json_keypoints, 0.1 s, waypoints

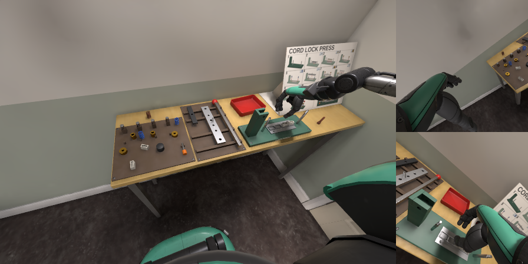R 439 -495 110, 0 0 -100, 100 0 0, 25, tips 15 27 124, 24 67 125, 6 67 125, -10 40 65, -21 39 59. L 351 349 370, 0 0 -100, -100 0 0, 96, tips 15 12 123, 21 -106 124, 4 -106 125, -13 -107 122, -28 -104 102. Base. Head -18 42. Camera 143 -26 480, 60 -23 -77, -31 -95 5
{"right": {"points": [439.0, -495.0, 230.1, 416.7, -495.0, 110.0, 461.3, -495.2, 110.1], "thumb": [15.1, 27.2, 124.5], "index": [23.5, 66.6, 125.2], "middle": [6.0, 67.0, 124.9], "ring": [-10.3, 40.3, 65.5], "little": [-21.1, 39.4, 59.3]}, "left": {"points": [351.3, 349.8, 489.8, 293.2, 349.4, 369.9, 409.2, 349.4, 369.7], "thumb": [15.1, 12.0, 123.1], "index": [21.1, -105.7, 124.2], "middle": [4.0, -106.2, 125.3], "ring": [-12.5, -106.9, 121.5], "little": [-28.1, -104.4, 102.2]}, "base": [0.0, 0.0, 0.000], "head": [-0.315, 0.734]}

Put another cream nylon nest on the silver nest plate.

{"right": {"points": [443.5, -449.9, 261.8, 421.7, -450.4, 141.8, 466.0, -449.3, 141.9], "thumb": [15.3, 27.1, 124.5], "index": [23.5, 66.7, 125.2], "ring": [-10.3, 40.3, 65.6], "little": [-21.2, 39.2, 59.0]}, "left": {"points": [351.7, 348.9, 490.0, 293.6, 348.9, 370.0, 409.6, 348.9, 369.9]}, "base": [0.6, 0.4, -0.001], "head": [-0.315, 0.730]}
